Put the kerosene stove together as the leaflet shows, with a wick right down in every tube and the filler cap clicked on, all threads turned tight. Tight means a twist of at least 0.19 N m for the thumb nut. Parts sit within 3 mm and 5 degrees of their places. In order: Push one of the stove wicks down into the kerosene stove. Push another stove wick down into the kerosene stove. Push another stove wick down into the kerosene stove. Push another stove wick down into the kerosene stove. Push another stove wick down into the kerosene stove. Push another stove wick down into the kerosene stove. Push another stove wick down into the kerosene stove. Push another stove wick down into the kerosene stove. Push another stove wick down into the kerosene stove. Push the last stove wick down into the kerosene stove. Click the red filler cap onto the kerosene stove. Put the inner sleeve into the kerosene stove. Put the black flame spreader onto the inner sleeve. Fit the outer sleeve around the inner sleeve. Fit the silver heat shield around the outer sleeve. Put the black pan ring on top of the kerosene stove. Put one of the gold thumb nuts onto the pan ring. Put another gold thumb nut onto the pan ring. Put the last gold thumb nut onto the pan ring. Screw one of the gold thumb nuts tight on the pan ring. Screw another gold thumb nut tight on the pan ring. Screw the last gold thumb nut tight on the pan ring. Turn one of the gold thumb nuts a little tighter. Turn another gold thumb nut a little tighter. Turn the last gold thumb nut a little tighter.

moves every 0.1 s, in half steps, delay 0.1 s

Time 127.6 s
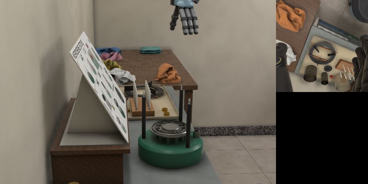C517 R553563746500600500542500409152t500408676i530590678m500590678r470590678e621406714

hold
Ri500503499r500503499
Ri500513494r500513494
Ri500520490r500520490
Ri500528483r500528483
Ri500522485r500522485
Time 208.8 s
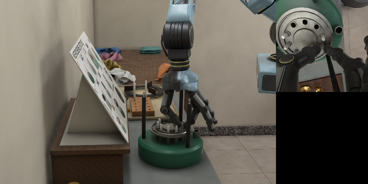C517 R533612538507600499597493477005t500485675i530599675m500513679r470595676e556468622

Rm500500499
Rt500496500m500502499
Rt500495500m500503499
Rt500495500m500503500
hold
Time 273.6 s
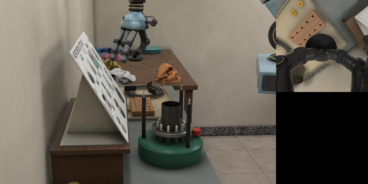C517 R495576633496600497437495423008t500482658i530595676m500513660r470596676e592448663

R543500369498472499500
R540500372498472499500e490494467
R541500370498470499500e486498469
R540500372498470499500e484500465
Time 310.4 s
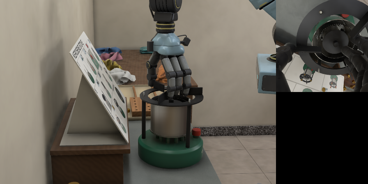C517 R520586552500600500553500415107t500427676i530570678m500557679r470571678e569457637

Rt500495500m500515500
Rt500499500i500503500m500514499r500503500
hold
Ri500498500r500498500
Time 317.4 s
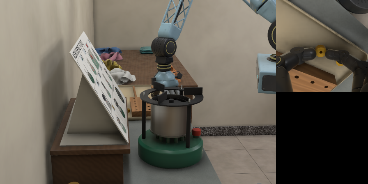C517 R527640651503600496556495417017t500476657i530615664m500516659r470616664e576474690

R500484500t500504499i500492505m500495498r500492505
R500466500i500492505r500492505
R500440500i500493504m500494498r500493504
R500412487500502500500t500504499i500493504r500492504
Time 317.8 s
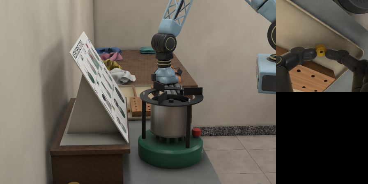C517 R527632651502600496556496417016t500477658i530605671m500517660r470605671e581469690

R501394466500504500500i500494503
R502396438498508499500i500495503m500494497r500494503e552442462
R506410414498512499500i500496502r500494503e535448451
R505422398498514499500e521454440
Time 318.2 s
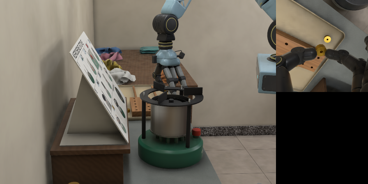C517 R527613642502600496552496415016t500477658i530599675m500516661r470599674e591459684

R504426392500516497500e517456435
R506426391500516497500i500498501e517462435
R506428391498516499500e519464436
R504430390498516499500e516468439
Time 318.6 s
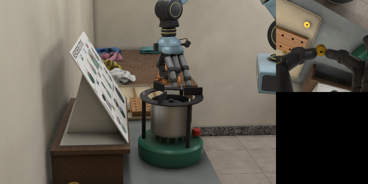C517 R529597619502600496542496409016t500477658i530597676m500516661r470595676e596449670

R504434387498516499500e512472441
R503440384498514499500e507478442
R506448381498514499500e498484443
R505456378498516499500e490490444
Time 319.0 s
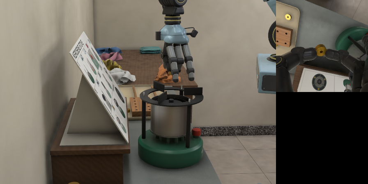C517 R530583595501600496531496405016t500477658i530596676m500516661r470595676e599442656

R505466378498516499500e479498446
R506476381500514500500e467506457
R506486386499512502500e458512463
R504492392497510500500e457514457
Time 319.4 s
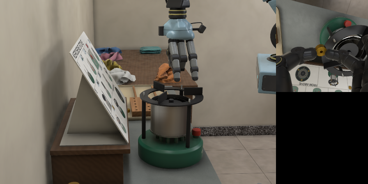C517 R532577569501600496520496402016t500477658i530596676m500516661r470595676e595441644

R504496392497510500500e458516450
R506498391498512499500
R506500391500512500500
R506500391499510502500
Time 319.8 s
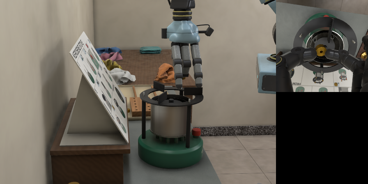C517 R533576546501600496512496401016t500477658i530596676m500516661r470595676e585445633

R507506399499510502500
R504518420499508502500
R503524447497506500500
R501514476
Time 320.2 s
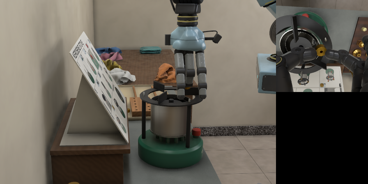C517 R534579526501600496505496400016t500477658i530596676m500516661r470595676e577450619

hold
hold
hold
hold
